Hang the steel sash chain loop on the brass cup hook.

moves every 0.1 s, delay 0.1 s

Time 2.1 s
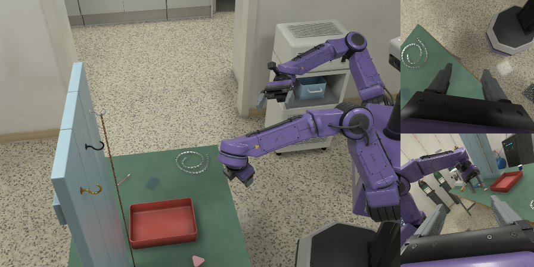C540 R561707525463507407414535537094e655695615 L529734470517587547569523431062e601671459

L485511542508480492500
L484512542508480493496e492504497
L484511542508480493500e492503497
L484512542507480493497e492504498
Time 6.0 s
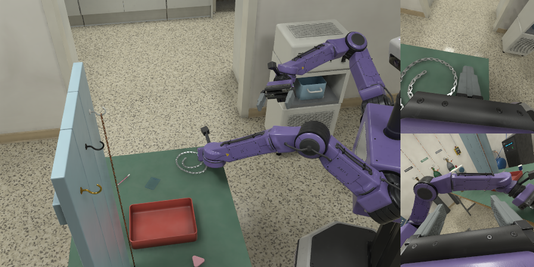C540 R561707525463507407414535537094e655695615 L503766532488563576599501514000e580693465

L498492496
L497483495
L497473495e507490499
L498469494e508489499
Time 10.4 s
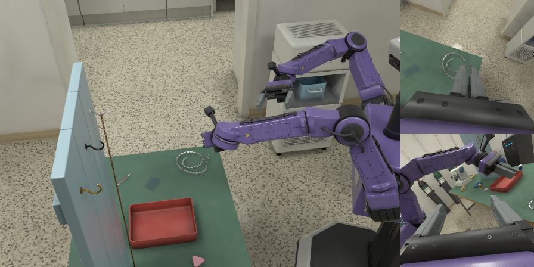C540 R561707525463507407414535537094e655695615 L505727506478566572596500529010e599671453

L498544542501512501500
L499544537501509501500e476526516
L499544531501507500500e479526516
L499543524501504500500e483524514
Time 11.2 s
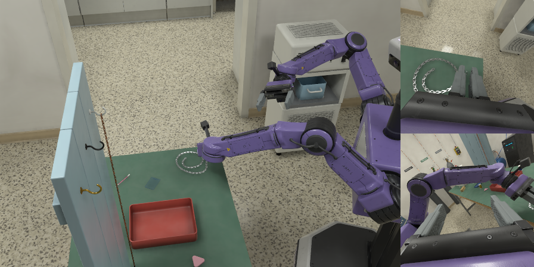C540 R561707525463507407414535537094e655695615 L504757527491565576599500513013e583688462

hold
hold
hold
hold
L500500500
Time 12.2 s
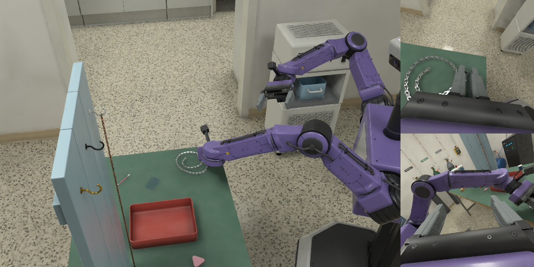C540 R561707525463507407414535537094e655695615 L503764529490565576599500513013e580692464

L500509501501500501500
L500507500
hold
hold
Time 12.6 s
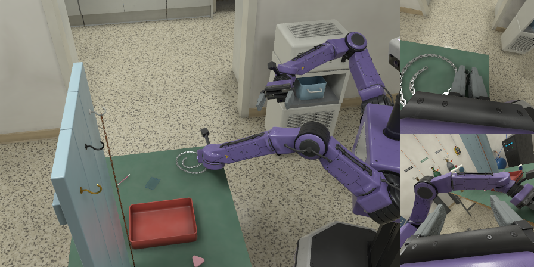C540 R561707525463507407414535537094e655695615 L503767530490564576599501513013e579693463

hold
L500502499499500499487
hold
hold
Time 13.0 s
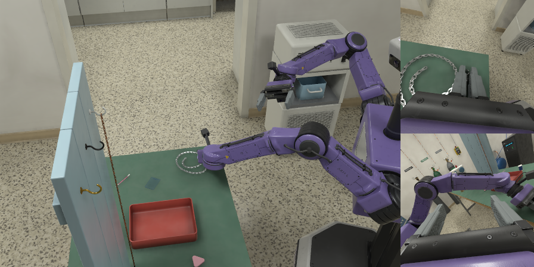C540 R561707525463507407414535537094e655695615 L504767530490564576599500513006e579693463

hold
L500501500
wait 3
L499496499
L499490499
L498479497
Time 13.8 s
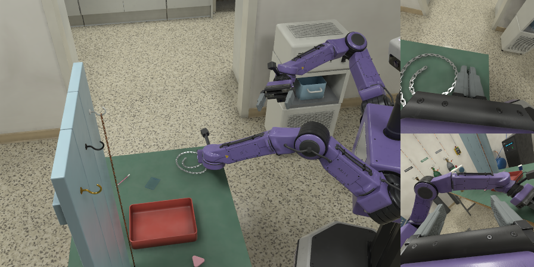C540 R561707525463507407414535537094e655695615 L503766530490564576599500513006e580693463

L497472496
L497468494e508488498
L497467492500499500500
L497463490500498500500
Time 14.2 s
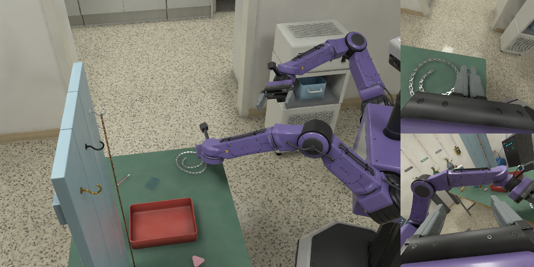C540 R561707525463507407414535537094e655695615 L502757528490564576599500513007e582689462

L497458487500496500500
L497450483500495500500
L497444480499493500500e519477492
L497442476499492500500e521477492
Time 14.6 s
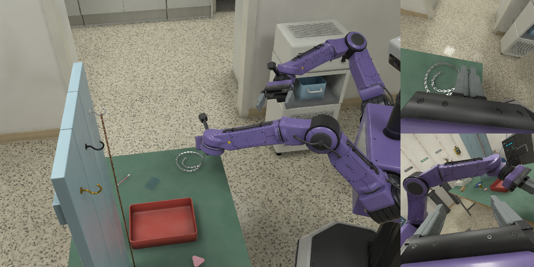C540 R561707525463507407414535537094e655695615 L501741523486564575598500518006e587681459

L499443473499492500500e522478491
L500446467499491499500e522478488
L501449462499489499500e524479487
L503454457498488499500e526479487
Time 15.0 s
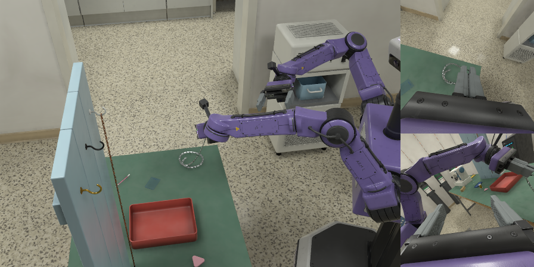C540 R561707525463507407414535537094e655695615 L501723515479565573596500527005e593675457

L504457455498487499500e527481488
L506461452498487499500
L506464449498487499500
L507469449498488499500
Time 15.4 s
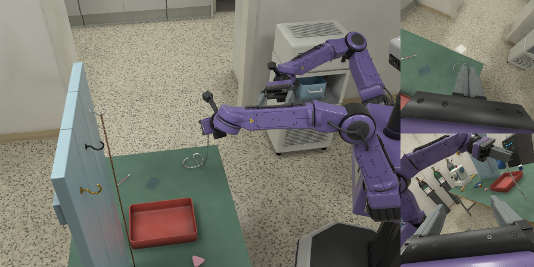C540 R561707525463507407414535537094e655695615 L502708499469567568591500542005e603668452

L507473452498489499500
L506479459499491500500
L506484465499492500500e514494495
L505488469499493500500
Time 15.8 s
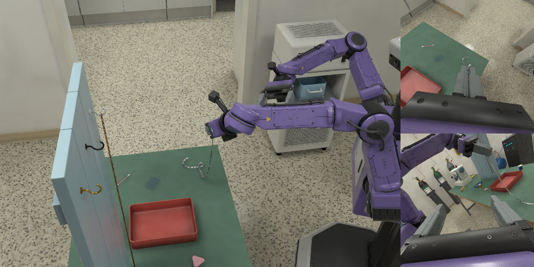C540 R561707525463507407414535537094e655695615 L505697482460568562584500554005e611664447

L506489470499494499500
L505491474499495499500
L504493478499496499500
L502496487
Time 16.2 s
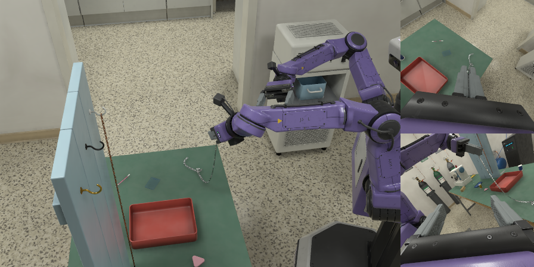C540 R561707525463507407414535537094e655695615 L507693471456569558580500560005e615662445

hold
hold
hold
hold
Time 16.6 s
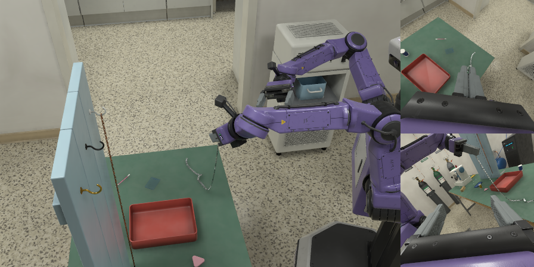C540 R561707525463507407414535537094e655695615 L508692468455569556578500562005e616662444

hold
hold
hold
hold
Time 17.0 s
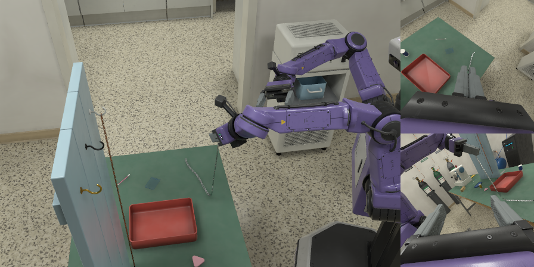C540 R561707525463507407414535537094e655695615 L508692468455569556578500562005e616662444

hold
hold
hold
hold
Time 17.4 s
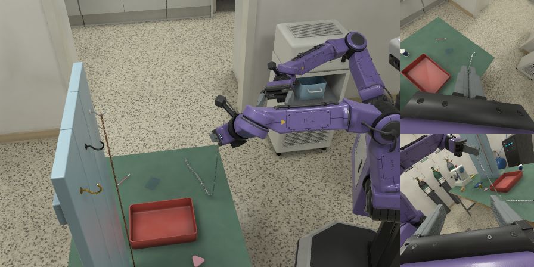C540 R561707525463507407414535537094e655695615 L508692468455569556578500562005e616662444

hold
hold
hold
hold
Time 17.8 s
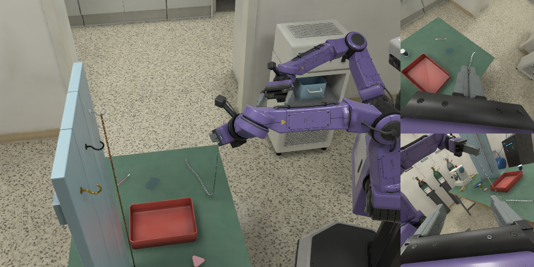C540 R561707525463507407414535537094e655695615 L508692468455569556578500562005e616662444

hold
hold
hold
hold
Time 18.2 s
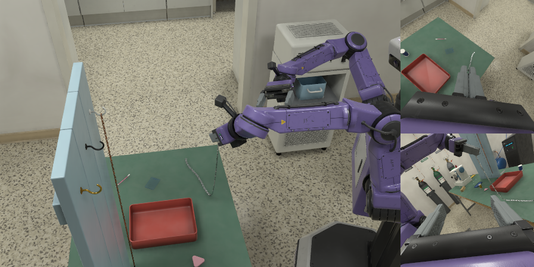C540 R561707525463507407414535537094e655695615 L508692468455569556578500562005e616662444

hold
hold
hold
hold
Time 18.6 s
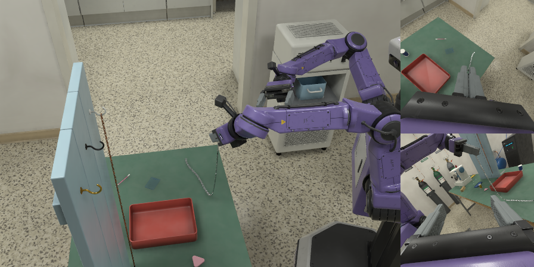C540 R561707525463507407414535537094e655695615 L508692468455569556578500562005e616662444

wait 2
R500499500 L500499500
R500496500e500497500 L500497500e501497502
R500493500e500493500 L500493500e501493502
R500488500e500488500 L500488500e501488502
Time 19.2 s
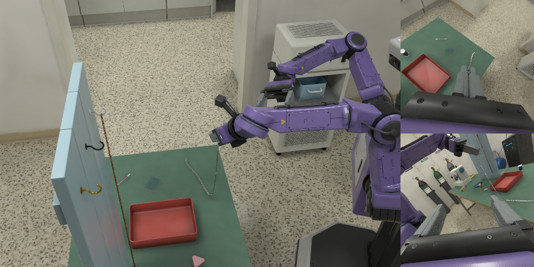C540 R561707525463507407414535537094e655694615 L508692468455569556578500562005e616661445

R501484500e500484500 L501484500e501483500
R501480500e500479500 L500479500e501479500
R500476500e500476500 L500476500e501476500
R500472500e500474499 L500472500e500475500
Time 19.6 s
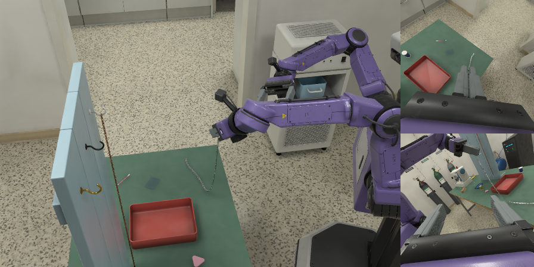C540 R561701525463507407414535537094e655687615 L508685468455569556578500562005e615654445

R500468500e501472499 L500469500e500475499
R500469500e501472499 L500469500e501474499
R500471500e500473499 L500470500e501474499
R500474500e500474500 L500473500e501474500
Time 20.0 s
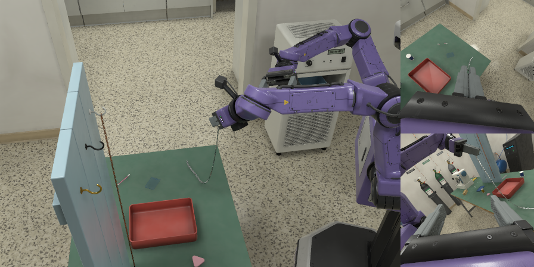C540 R561691525463507407414535537094e656680614 L508676468455569556578500562005e615647445

R500475500e500475500 L500474500e501474500
R500475500e500474500 L500475500e501474500
R500474500e500474500 L500474500e501474500
R500475500e500474500 L500475500e501474500
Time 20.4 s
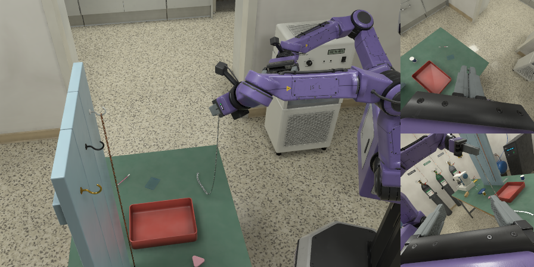C540 R561682525463507407414535537094e655671614 L508667468455569556578500562005e615638444

R500474500e500474500 L500474499e501474500
R500473500e500474500 L500474500e501474500
R500473500e500474500 L500474500e501474500
R501473500e500474500 L500473500e501474500
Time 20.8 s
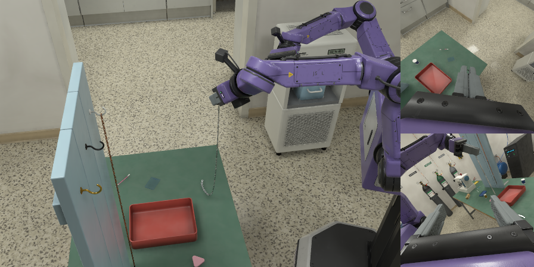C540 R561671525463507407414535537094e655659614 L508656468455569556578500562005e615626444

R501475500e500474500 L500474500e501474500
R500473500e500474500 L500473500e501474500
R500474500e500474500 L500474500e501474500
R500475500e500475500 L500475500e501474501
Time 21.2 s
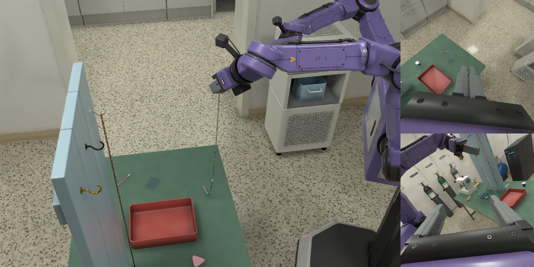C540 R561663525463507407414535537094e656652614 L508648468455569556578500562005e615619444

R500475499e500474500 L500474499e501474500
R500475500e500475500 L501475500e501474501
R500473500e500474500 L500473500e501474500
R500473500e500474500 L500473500e501474500
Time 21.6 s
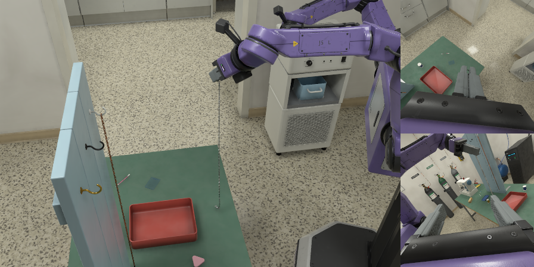C540 R561654525463507407414535537094e655643614 L508639468455569556578500562005e615610444

R500473500e500474500 L500472500e501474500
R500475500e500474500 L500475500e501474500
R500474500e500474500 L500474500e501474500
R501474500e500474500 L500475500e501474500
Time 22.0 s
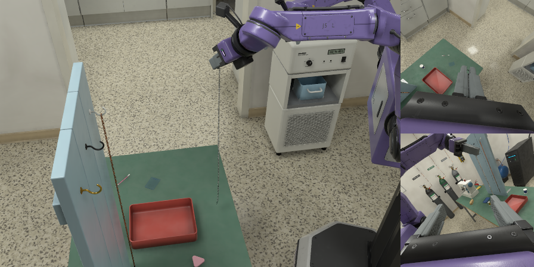C540 R561645525463507407414535537094e655634614 L508629468455569556578500562005e615601445

R501473500e500474500 L500473500e501474500
R501474500e500474500 L501474500e501474500
R500474500e500474500 L501474500e501474500
R500475500e500474500 L500475500e501474500
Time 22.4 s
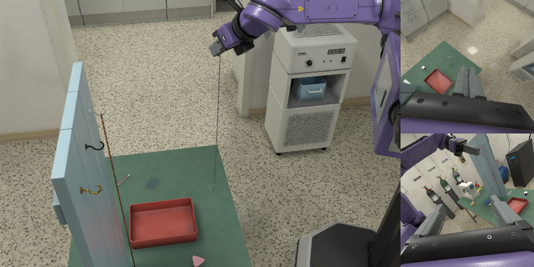C540 R561635525463507407414535537094e656624614 L508620468455569556578500562005e615592444

R500474499e500474500 L500474500e501474500
R500474499e500474500 L500474500e500474500
R500475500e500475500 L500475500e501474500
R500479500e499476501 L500478499e501474501
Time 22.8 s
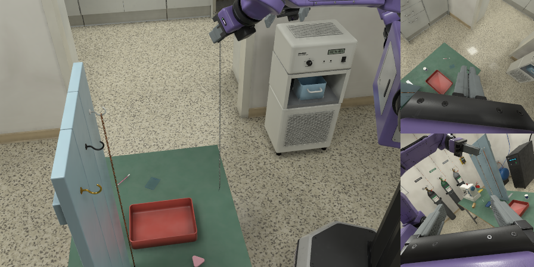C540 R561625525463507407414535537094e655613614 L508610468455569556578500562005e615580444

R500483500e499479501 L500482500e501476502
R500487500e499485501 L500487500e501483501
R500491500e500491500 L500492500e501490501
L500496500e501496500
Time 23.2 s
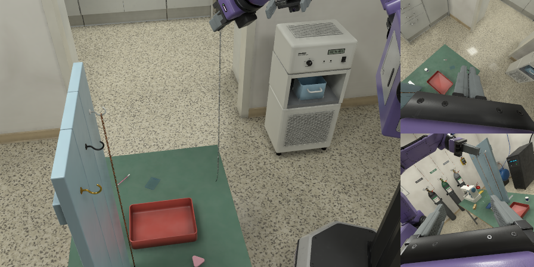C540 R561620525463507407414535537094e655607615 L508604468455569556578500562005e616574445

Le501499500
hold
hold
hold
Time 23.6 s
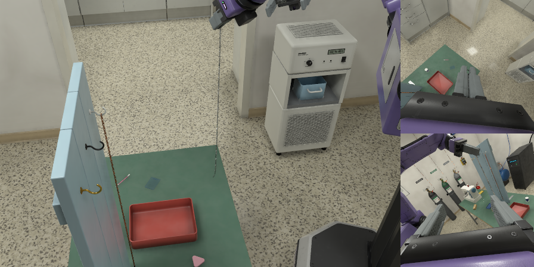C540 R561619525463507407414535537094e655607615 L508604468455569556578500562005e616573445

hold
hold
B503500504
B509500512
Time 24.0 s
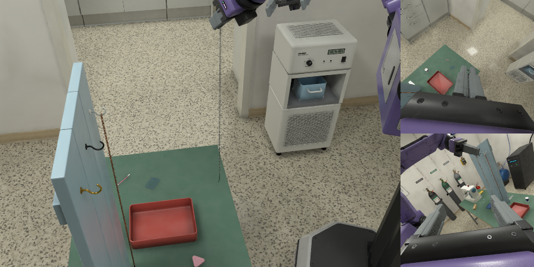C540 R561619525463507407414535537094e655607615 L508603468455569556578500562005e616573445

B518500524
L497501499 B528501536
L495502498 B537502548
R494502498 B544502558
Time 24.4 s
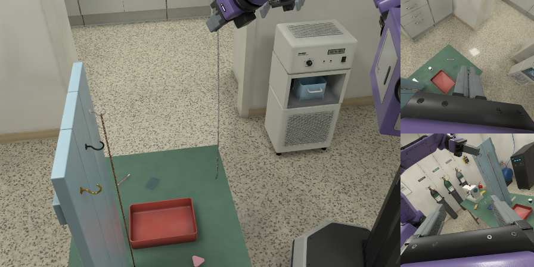C540 R551618519470507405411534531094e633606615 L503603458451569553573501568005e610573442

L496502497 B550503565
L499501498500499500500 B555504572
B560504578
L500500498 B563505581
